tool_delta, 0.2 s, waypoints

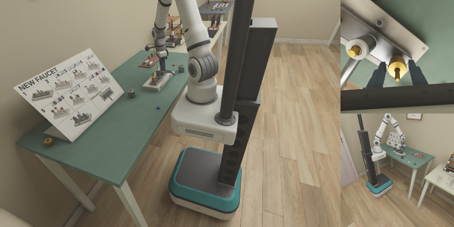R -94 521 1121, 0 100 0, -32 0 95, 45. Base. Camera 1457, -5 64 76, 100 8 0

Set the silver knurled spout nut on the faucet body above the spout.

R500500481499500500500 B500500500
